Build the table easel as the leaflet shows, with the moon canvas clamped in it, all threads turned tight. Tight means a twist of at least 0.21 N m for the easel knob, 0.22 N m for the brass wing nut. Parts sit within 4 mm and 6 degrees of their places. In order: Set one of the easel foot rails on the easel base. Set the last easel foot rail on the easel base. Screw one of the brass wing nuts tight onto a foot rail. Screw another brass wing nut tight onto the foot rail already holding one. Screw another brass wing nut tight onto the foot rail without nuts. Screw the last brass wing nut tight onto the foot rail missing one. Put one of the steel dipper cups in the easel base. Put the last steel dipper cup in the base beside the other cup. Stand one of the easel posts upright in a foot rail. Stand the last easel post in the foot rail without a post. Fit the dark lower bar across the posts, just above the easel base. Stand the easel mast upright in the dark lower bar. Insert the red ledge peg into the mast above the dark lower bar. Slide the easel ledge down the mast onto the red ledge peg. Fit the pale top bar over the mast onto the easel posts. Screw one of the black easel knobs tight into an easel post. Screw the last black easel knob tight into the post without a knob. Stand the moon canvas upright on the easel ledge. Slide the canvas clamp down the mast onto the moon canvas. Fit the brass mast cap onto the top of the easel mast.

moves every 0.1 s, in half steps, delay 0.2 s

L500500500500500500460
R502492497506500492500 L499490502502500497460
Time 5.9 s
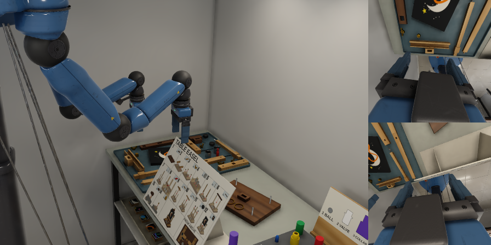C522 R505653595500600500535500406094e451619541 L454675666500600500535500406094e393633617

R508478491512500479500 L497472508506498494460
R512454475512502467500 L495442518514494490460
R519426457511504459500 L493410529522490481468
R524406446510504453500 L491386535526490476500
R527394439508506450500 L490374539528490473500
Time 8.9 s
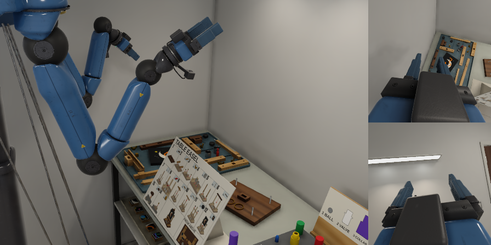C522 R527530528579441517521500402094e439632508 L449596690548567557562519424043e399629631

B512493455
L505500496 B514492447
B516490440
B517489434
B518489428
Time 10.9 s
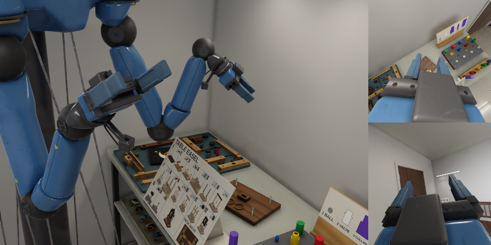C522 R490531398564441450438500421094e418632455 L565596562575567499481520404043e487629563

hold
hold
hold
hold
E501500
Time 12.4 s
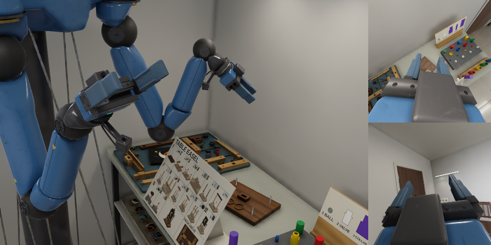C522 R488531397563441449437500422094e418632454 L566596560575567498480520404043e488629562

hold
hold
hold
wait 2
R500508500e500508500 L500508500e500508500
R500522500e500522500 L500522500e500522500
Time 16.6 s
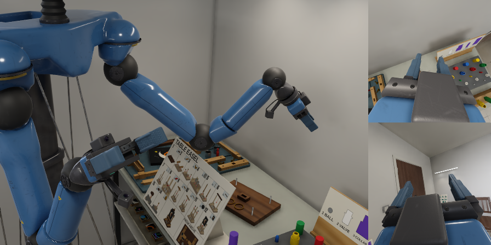C522 R488562397563441449437500422094e417663454 L619619556569572509498514401043e524633556

L496572601501488518500
L490574601498486519500
L485574601498486519500
L479574600496486518500
L471574599496486518500
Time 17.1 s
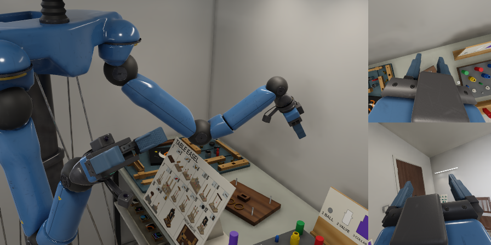C522 R488562397563441449437500422094e417663454 L619642587551584517509515402043e522635569

L465574596496488518500
L460574594494488517500
L455572590493486516500
L450572587493486516500
L442572584493486516500
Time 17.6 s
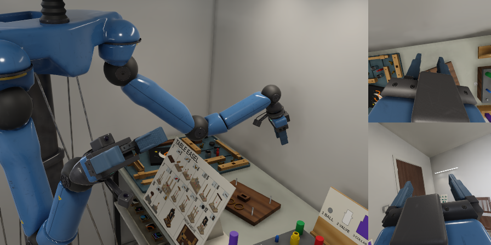C522 R488562397563441449437500422094e417663454 L611663614534592518519512403043e519636581

L437572581491486516500
L432572577491486516500
L430570574491486516500
L423570568489486515500
L418570564487486514500
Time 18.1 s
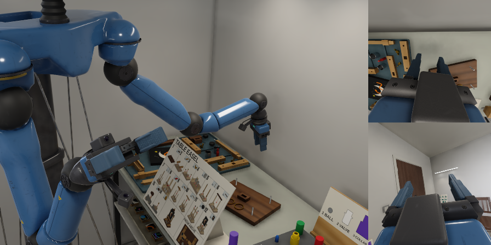C522 R488562397563441449437500422094e417663454 L594683637517598513531508405043e514637592

L415570556488484512500
L416566550488484512500
L425562539491488511500
L444552527492492507500
L467538514496494505500
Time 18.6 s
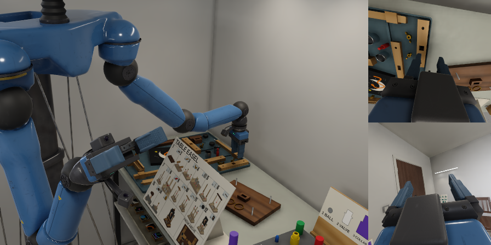C522 R488562398563441449437500422094e417663454 L571703653503600503543501410043e507638602

L486522507
L497510501
hold
hold
hold
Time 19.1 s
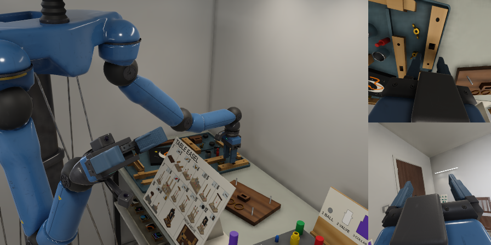C522 R488562397563441449437500422094e417663454 L565710656500600500546500411043e504638605

hold
L500506500
L500516500
L502526501
L502534501497500501500
L502528501
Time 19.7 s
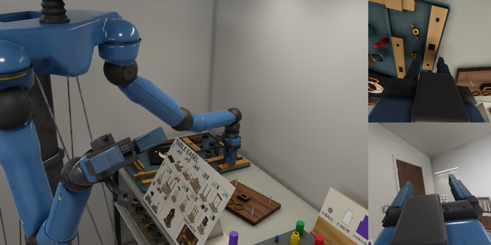C522 R488562397563441449437500422094e417663454 L565712656500600500546500411043e505638605

L502518501
hold
hold
hold
L498500499500500500460
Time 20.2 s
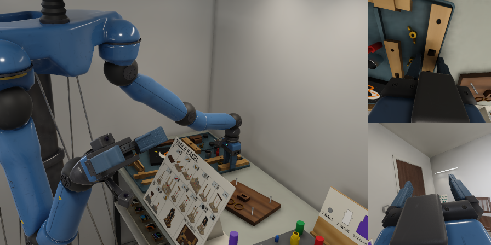C522 R488562398563441449437500422094e417663454 L565718656500600499546499411043e508633608

L500500500500500500460
L500500500500500500460
hold
L500500500500500500465
hold
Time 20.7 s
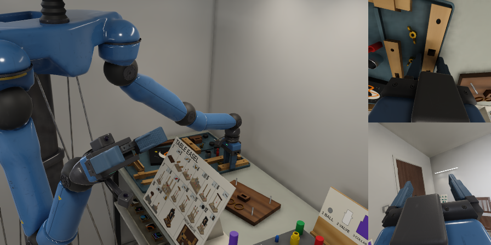C522 R488562397563441449437500422094e417663454 L565718656500600499546499411035e508633608

L500496500
L500488500
L500478500
L498466499
L500464500
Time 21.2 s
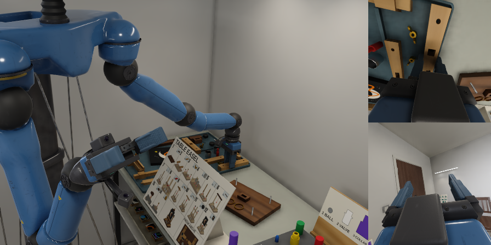C522 R488562397563441449437500422094e417663454 L565717656500600499546500411031e507634607

L500474500
L500486500
hold
hold
hold
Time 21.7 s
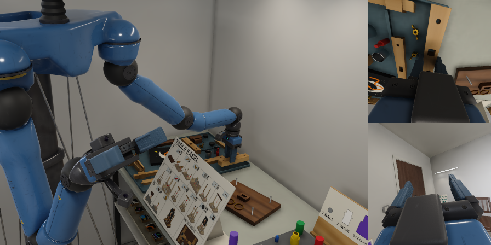C522 R488562397563441449437500422094e417663454 L565710656500600499546500411031e505637606

hold
hold
R500498500 L500496500
R500490500e500490500 L500490500e498492499
R500476500e500476500 L500476500e498478499
R498462499e501464498 L499460502e498466499
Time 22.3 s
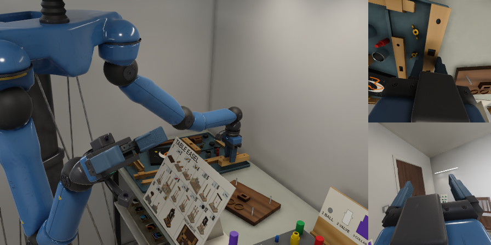C522 R488561397563441449437500422094e418663454 L565710656500600499546499411031e505637606

R498450499e507458494 L497450501e496464498
R498452499e506456496 L498452499e499462497
R497458501e501460498 L501456498e499462497
R500462500e499462502 L500462500e500462500
R500460500e500460500 L500462500e498462499
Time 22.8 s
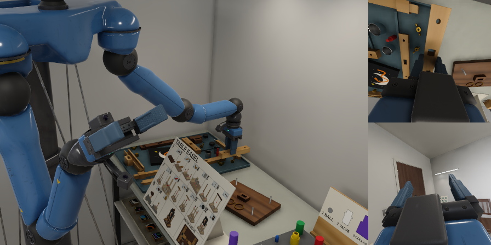C522 R488550397563441449437500422094e419654453 L565698656500600499546500411031e505628606

R500462500e497460501 L500462500e498462499
R498466499e494462504 L500464500e500460500
R498476499e487466509 L500474500e502460501
Re490482508 Le502478501
hold
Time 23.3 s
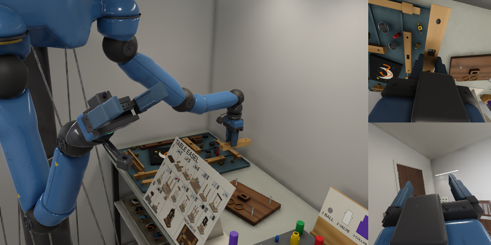C522 R488540397563441449437500422094e419643453 L566688656500600499546500411031e505617606

L500498500
hold
hold
L503500484501498498500
L506502463501496498500
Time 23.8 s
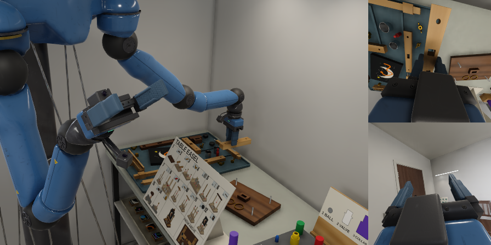C522 R488539397563441449437500422094e417641454 L565688656500600499546499411031e505614606

R498498499 L512508431500494500500
L519512403500492500500
R501500498 L524514384500490500500
L525516375500488500500
L525516371500488500500
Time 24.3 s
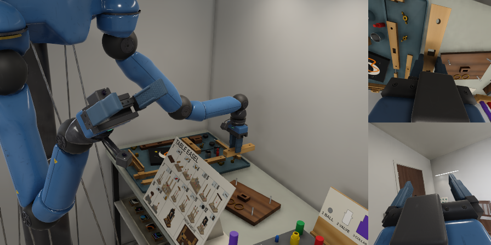C522 R488539398563441449437500422094e418641454 L568690642500600500550500414031e503622596

L524516373500490500500
L524516373500490500500
L524516373498490499500
L526516374498490499500
L526516374500488500500
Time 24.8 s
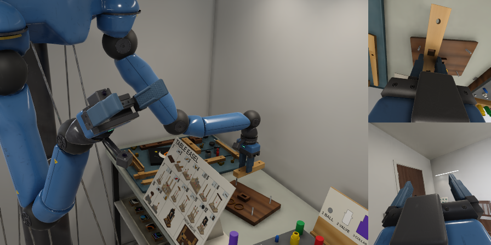C522 R488539398563441449437500422094e418641454 L576695603500600501560500420031e500630579

L524514379500488500500
L521514391498490499500
L516514420498494499500
L510516448500496500500
L506518476
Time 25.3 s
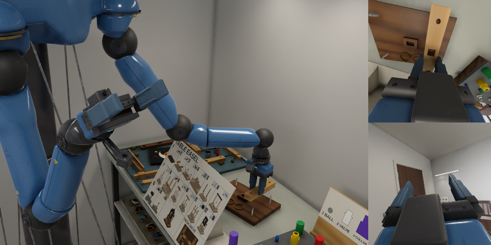C522 R488539397563441449437500422094e418641454 L582699573500600500567500426031e503630566

L501518494
L499510502
hold
hold
hold
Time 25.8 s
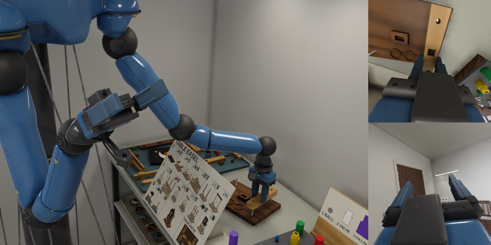C522 R488539398563441449437500422094e418641454 L584704566500600500569500427031e505628563

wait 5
L499498502
hold
hold
hold
hold
L501500498498500499500
L501502498
L500506500500502500500
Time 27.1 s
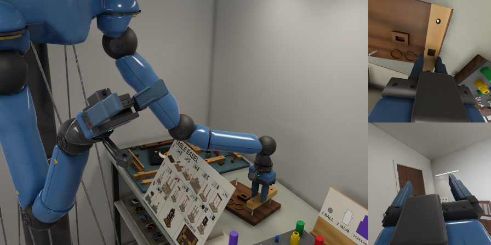C522 R488539397563441449437500422094e418641454 L584703566500600500569500427031e505628564

L500508500
L500508500500500500500
L500508500
L500510500
L500510500
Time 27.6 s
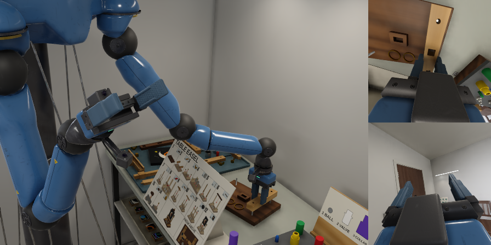C522 R488539397563441449437500422094e418641454 L584705566500600500568500427031e506628564

L500510500
L500508500
L500510500
L498510499
L500510500
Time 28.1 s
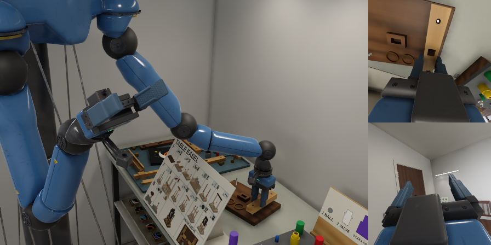C522 R488539397563441449437500422094e418641454 L584709566500600500568500427031e507627564

L500510500
L500508500
L500510500
L500510500
L500510500
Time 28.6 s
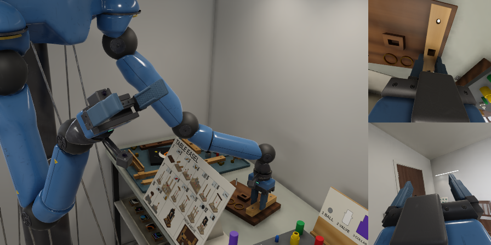C522 R488539397563441449437500422094e418641454 L584712566500600500568500427031e509626564

L500508500
L497506501
hold
hold
hold
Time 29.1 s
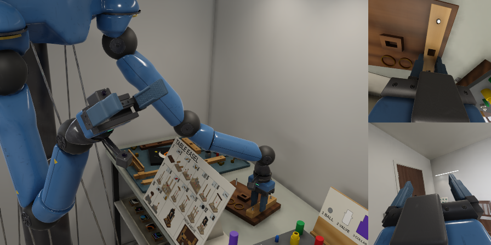C522 R488539397563441449437500422094e418641454 L584714566500600499568499427031e510625564

L500500500
hold
hold
hold
L500500500500500500517
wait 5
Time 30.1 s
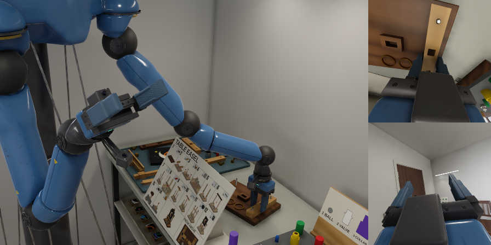C522 R488539397563441449437500422094e418641454 L584714566500600500568500427045e510625564

hold
L499494502
L497486501
L496472505500502500500
L497458512500506500500
L494452532500518500500
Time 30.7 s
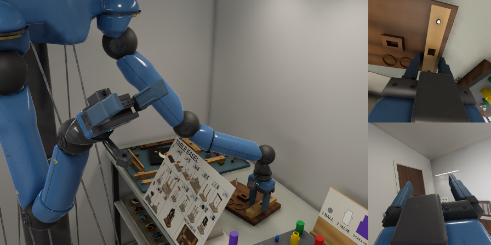C522 R488539397563441449437500422094e418641454 L584713566500600500568500427048e509625564

L489452554500534500500
L484448579500546500500
L481440597499556502500
L478436602499560502500
L478436602500562500500
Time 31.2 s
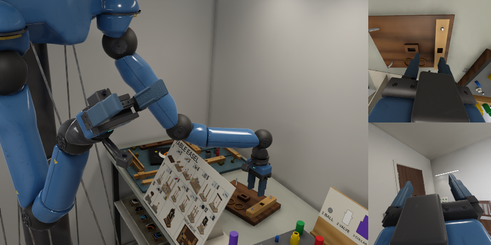C522 R488539397563441449437500422094e418641454 L582699577500600500549500413048e503630568

L481438597500560500500
L482444588500552500500
L486458566502540501500
L491474540502526501500
L498486519500512500500
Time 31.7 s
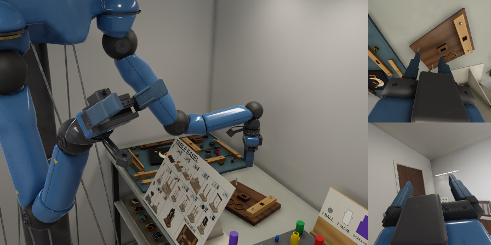C522 R488539398563441449437500422094e418641454 L576682604500600499496499400048e500630579

hold
L500500500
hold
hold
hold
hold
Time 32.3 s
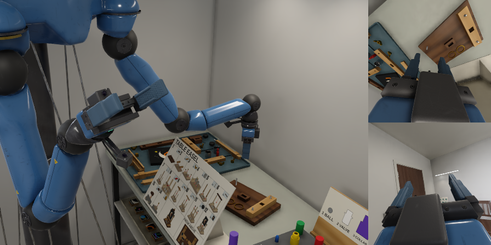C522 R488539397563441449437500422094e418641454 L575679610500600499484499401048e501629581

L501500498
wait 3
B499501500
B495503500
B488507500
B481511499
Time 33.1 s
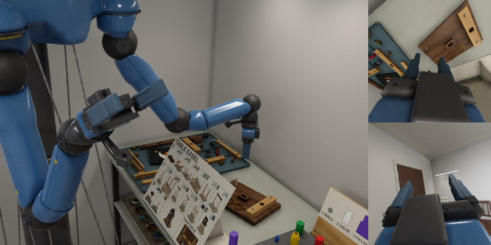C522 R488539397563441449437500422094e418641454 L575679610500600499484499401048e501629581

B475515499
B469519500
B464522500
B461524499
B458525499
